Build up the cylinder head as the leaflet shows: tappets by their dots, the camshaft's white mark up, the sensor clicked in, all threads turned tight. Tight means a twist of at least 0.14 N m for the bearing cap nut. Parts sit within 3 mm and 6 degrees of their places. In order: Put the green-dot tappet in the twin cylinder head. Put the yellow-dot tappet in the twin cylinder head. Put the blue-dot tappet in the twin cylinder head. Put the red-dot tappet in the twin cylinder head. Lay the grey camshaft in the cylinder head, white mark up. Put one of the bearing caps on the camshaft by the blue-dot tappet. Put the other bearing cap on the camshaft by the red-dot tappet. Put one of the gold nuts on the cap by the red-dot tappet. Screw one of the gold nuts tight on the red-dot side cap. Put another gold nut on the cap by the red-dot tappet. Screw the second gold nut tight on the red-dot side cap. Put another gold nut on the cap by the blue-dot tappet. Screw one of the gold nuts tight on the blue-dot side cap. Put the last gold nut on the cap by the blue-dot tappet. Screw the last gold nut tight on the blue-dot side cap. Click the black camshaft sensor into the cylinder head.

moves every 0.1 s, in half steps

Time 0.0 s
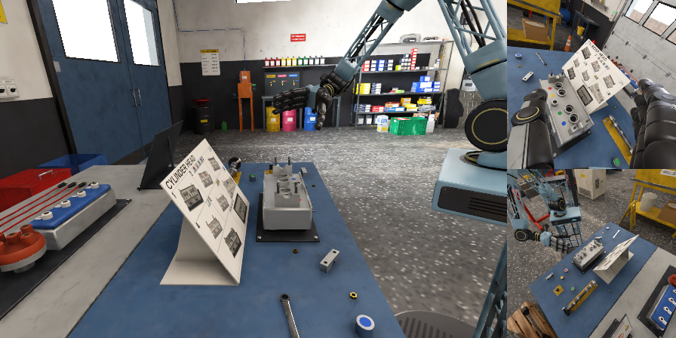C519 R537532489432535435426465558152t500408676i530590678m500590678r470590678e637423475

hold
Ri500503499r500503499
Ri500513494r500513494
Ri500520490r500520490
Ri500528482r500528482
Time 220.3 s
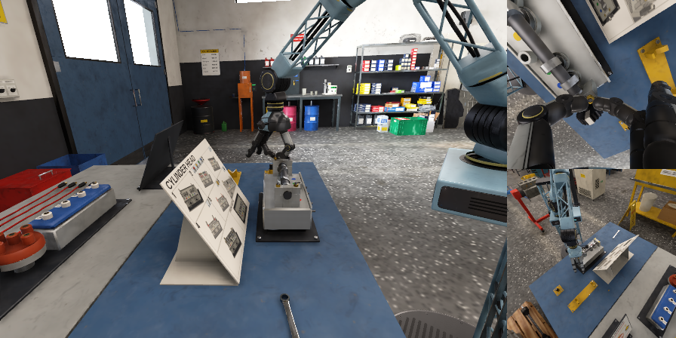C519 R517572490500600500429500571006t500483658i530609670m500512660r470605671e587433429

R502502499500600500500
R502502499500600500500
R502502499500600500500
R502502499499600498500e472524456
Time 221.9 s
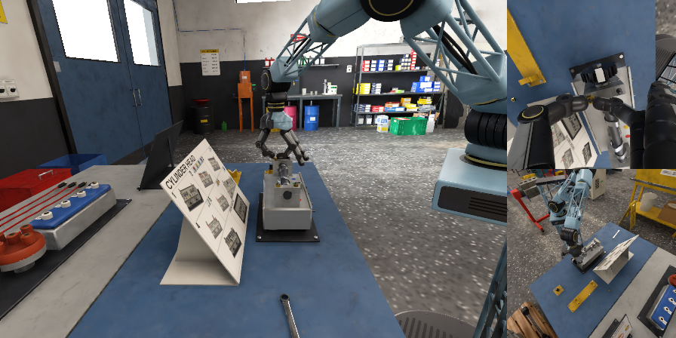C519 R518572489500600500589500454006t500483658i530609670m500512660r470605671e567456396

R499502498500592500500
R500502500500570500500
R500502500500534500500
hold
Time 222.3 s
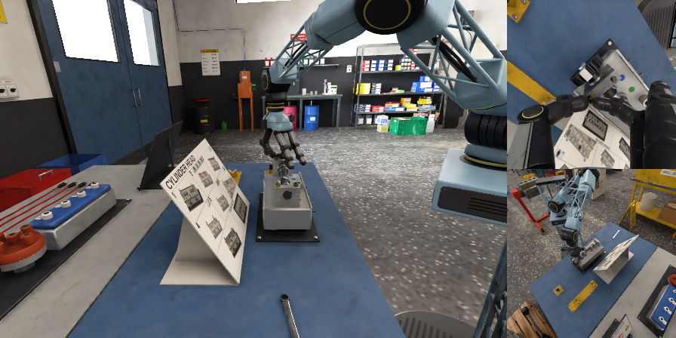C519 R518572489500600500564500423006t500483658i530608670m500512660r470605671e564462391

R500500500500500500500
hold
hold
R501498502500496500500t500501499i500503498m500498499
R501492502500492500500t500499500i500501500m500500501
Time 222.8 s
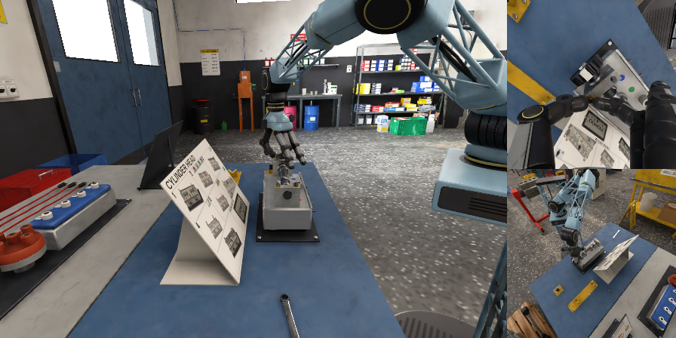C519 R518572489500600500565500424006t500483658i530608670m500512660r470605671e564462391

R501490502500470500500m500501500e506488508
R501492502499436498500e513476516
R500498500500412497500t500497500i500504497m500504499r500505497
R498500501500402497500i500510493m500505500r500512492
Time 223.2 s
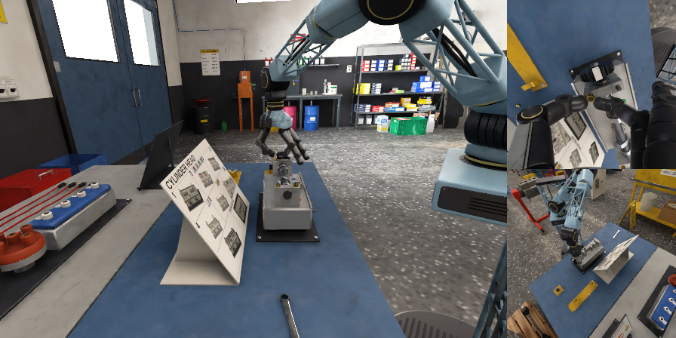C519 R518571489502600500592499462009t500481658i530610668m500514660r470607670e566458394

R500500500499400498500t500498500i500512491r500514490
R501500502499400498500i500511491r500513490e523462535
R501500502499400498500i500507494r500509493
R500498500499400498500i500504496r500506495
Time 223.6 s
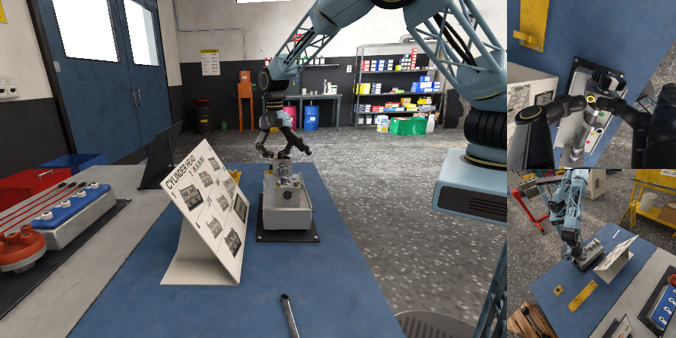C519 R518571490503600500595497532014t500480658i530621660m500517660r470622659e571450402

R498498501499400498500i500504496e525468537
R500498503499402498500i500504496r500502498
R500500500497400497500i500503497
R500498500496398498500
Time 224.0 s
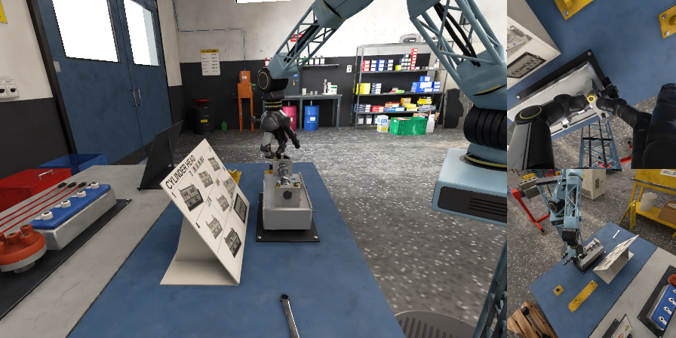C519 R518571490504600501550497586014t500480658i530620661m500517660r470624657e576443410

R500500503496396498500e521476539
R500500503496396498500i500503497
R499500498496398495500
R500500500495398497500i500503497
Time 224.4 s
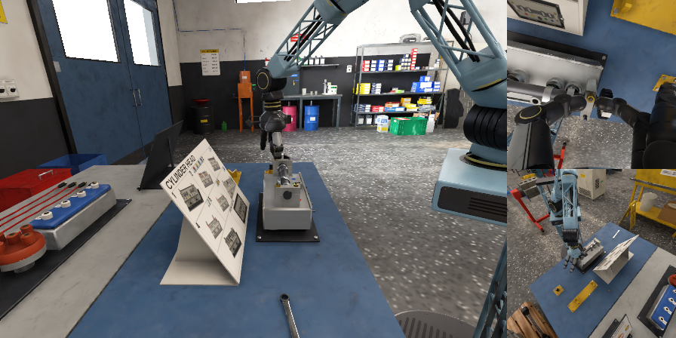C519 R517571490506600501479500598014t500480658i530619662m500517660r470624657e580439418

R500500500495396497500i500503497
R500500500495396497500i500503497e519484536
R499498498495396497500i500503497
R497498500493396498500
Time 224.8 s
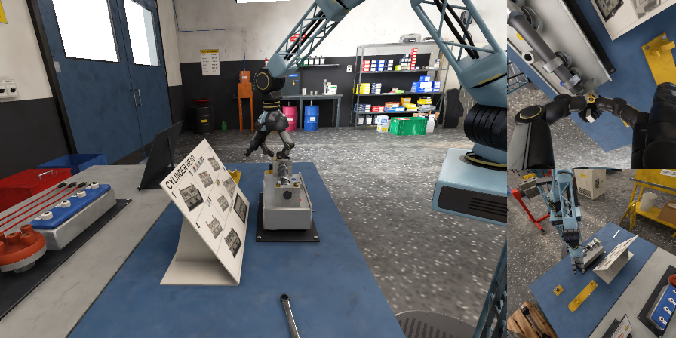C519 R517571490507600502418505557014t500480658i530616664m500517660r470624657e584435426

R500500503493398498500
R501500502492398496500e515492534
R500500497493398495500i500506495
R497500497493398495500
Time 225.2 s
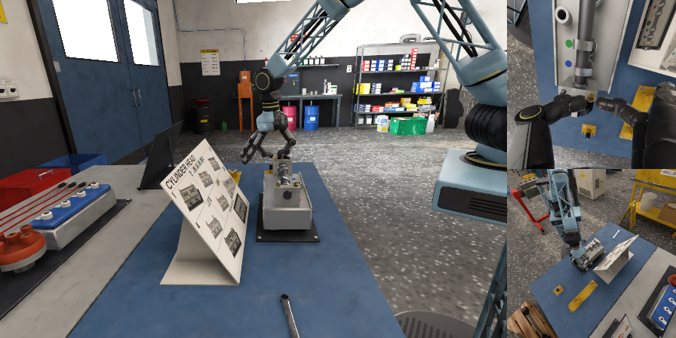C519 R517571489508600502401509487014t500480658i530617664m500517660r470624657e588433434

R500500500492400496500
R501500502492402496500i500505496
R502500499492402496500i500505496e514496530
R500500497492400496500i500505496
